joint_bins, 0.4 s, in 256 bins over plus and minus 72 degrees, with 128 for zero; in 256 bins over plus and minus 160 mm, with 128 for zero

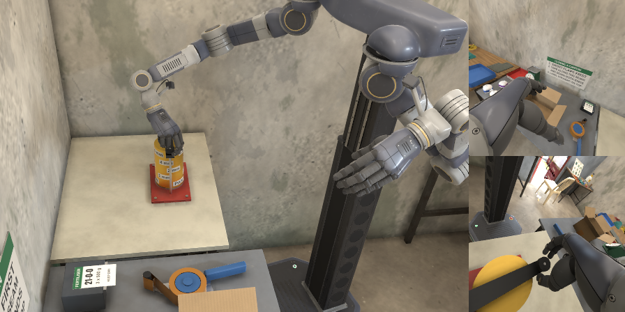R joints 41 62 -88 48 102 -86 -114, 484 -240 213, 0 -1 -100, -46 89 -1, 41, tips 14 19 124, 24 76 125, 6 74 125, -10 41 62, -22 39 57. L joints -42 -51 126 128 100 -83 32, 278 392 552, 49 -50 -71, -78 -62 -11, 96, tips 15 12 123, 21 -106 124, 4 -106 125, -13 -107 122, -28 -104 102. Torso joints 806. Base. Camera 828 1007 1132, -34 -73 -59, -92 38 7

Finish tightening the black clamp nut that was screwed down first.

162 117 122 166 111 168 199 108 128 128 128 128 128 128 128 128 128 128 128 130 128 128 129 128 128 128 128 128 128 128 255 128 128 128 128 128 128 128 128 128 128 128 128 128 128 128 128 128 128 128
